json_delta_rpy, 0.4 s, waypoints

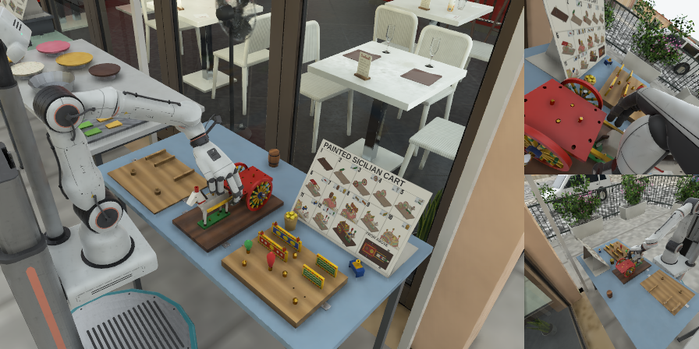R 463 -85 98, 7 2 -100, 15 -99 -1, 85, tips 21 13 177, 34 119 178, 9 120 178, -14 58 90, -31 56 82. Base. Camera -170 -1114 1048, 50 64 -59, 80 -59 3

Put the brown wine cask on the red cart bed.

{"arm": {"position": {"x": 26.5, "y": 12.1, "z": 50.1}, "rotation": {"roll": -0.4, "pitch": 0.2, "yaw": 1.5}, "grip": 0.52, "thumb": {"thumb_x": 0.0, "thumb_y": 9.0, "thumb_z": 0.0}, "index": {"index_x": -0.9, "index_y": -6.4, "index_z": 0.0}, "middle": {"middle_x": 0.0, "middle_y": -6.7, "middle_z": 0.0}, "ring": {"ring_x": -0.1, "ring_y": -0.4, "ring_z": 3.8}, "little": {"little_x": 1.0, "little_y": -1.0, "little_z": 3.4}}}
